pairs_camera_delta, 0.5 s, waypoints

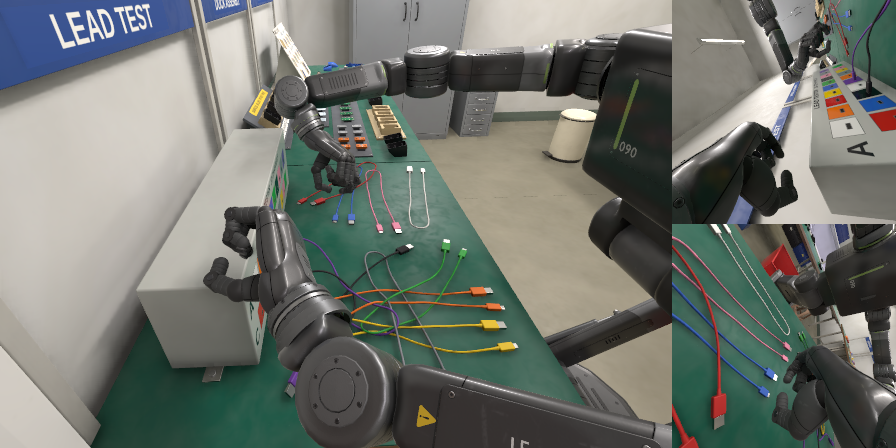R -3 -62 760, -8 98 19, 97 11 -19, 6, tips 17 32 107, 18 62 108, 6 43 74, -10 40 66, -21 39 60. L -131 26 389, -92 -9 38, -28 83 -48, 9, tips 18 -30 107, 18 -64 108, 6 -44 74, -10 -41 66, -21 -39 59. Base. Camera 431, -2 -83 -56

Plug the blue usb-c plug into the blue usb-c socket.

R: position x=+3 y=+43 z=+30 rotation rx=+1.1 ry=-10.0 rz=+2.7 thumb thumb_x=+0 thumb_y=+0 thumb_z=+0 index index_x=+0 index_y=+0 index_z=+0 middle middle_x=+0 middle_y=+0 middle_z=+0 ring ring_x=+0 ring_y=+0 ring_z=+0 little little_x=+0 little_y=+0 little_z=+0 | L: position x=+0 y=+1 z=+0 grip=-1 thumb thumb_x=+0 thumb_y=-1 thumb_z=+0 index index_x=+0 index_y=+1 index_z=-1 middle middle_x=+0 middle_y=+0 middle_z=+0 ring ring_x=+0 ring_y=+0 ring_z=+0 little little_x=+0 little_y=+0 little_z=+0 | base forward=+0 left=+0 turn_left=+0.0
